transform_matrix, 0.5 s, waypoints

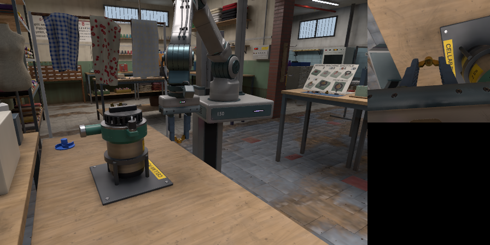R 475 -344 136, -1 -1 -100, 10 -99 1, 35. Base. Camera 1102 -508 355, -93 26 -27, 28 96 -1
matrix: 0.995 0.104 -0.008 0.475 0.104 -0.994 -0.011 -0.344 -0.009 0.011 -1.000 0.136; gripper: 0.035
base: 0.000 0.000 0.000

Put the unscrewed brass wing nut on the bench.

matrix: 1.000 -0.027 -0.007 0.466 -0.027 -0.999 -0.017 -0.312 -0.007 0.017 -1.000 0.032; gripper: 0.000
